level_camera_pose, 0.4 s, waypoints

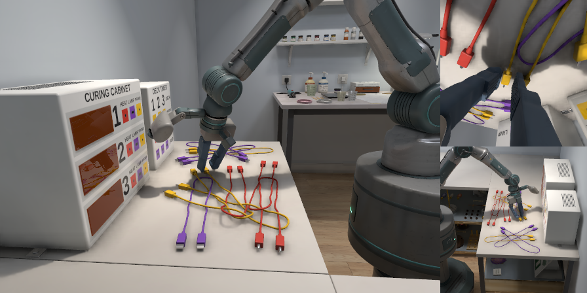R -55 286 742, -23 92 30, -91 -10 -40, 21. Base. Camera 314, -1 30 96, 100 3 0
R486572436477592530409490460021 B500500500

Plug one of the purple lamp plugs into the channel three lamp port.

R486575438477592530409490460021
